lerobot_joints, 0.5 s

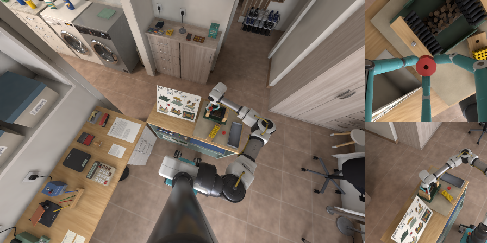R joints 83 25 -97 92 82 -80 -134, 609 -53 174, 1 0 -100, -93 -37 -1, 29, tips 0 -21 198, 19 10 199, -18 11 199. Torso joints 506. Base. Camera 31 14 1185, 34 12 -93, 34 -94 0
{"j1.pos": 82.9, "j2.pos": 25.3, "j3.pos": -96.6, "j4.pos": 92.3, "j5.pos": 82.3, "j6.pos": -80.5, "j7.pos": -134.0, "grip.pos": 17, "thumb_x.pos": 0.0, "thumb_y.pos": -21.2, "thumb_z.pos": 198.5, "index_x.pos": 18.6, "index_y.pos": 10.0, "index_z.pos": 199.0, "middle_x.pos": -17.9, "middle_y.pos": 10.7, "middle_z.pos": 198.5, "t1.pos": 506.2, "forward.pos": 0.0, "left.pos": 0.0, "turn_left.pos": 0.0}

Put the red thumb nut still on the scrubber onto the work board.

{"j1.pos": 75.7, "j2.pos": 33.7, "j3.pos": -99.6, "j4.pos": 110.6, "j5.pos": 72.1, "j6.pos": -78.7, "j7.pos": -89.8, "grip.pos": 8, "thumb_x.pos": 0.0, "thumb_y.pos": -1.1, "thumb_z.pos": 192.5, "index_x.pos": -8.4, "index_y.pos": -5.0, "index_z.pos": 188.0, "middle_x.pos": 7.1, "middle_y.pos": -3.3, "middle_z.pos": 188.5, "t1.pos": 505.9, "forward.pos": 0.0, "left.pos": 0.2, "turn_left.pos": 0.0}
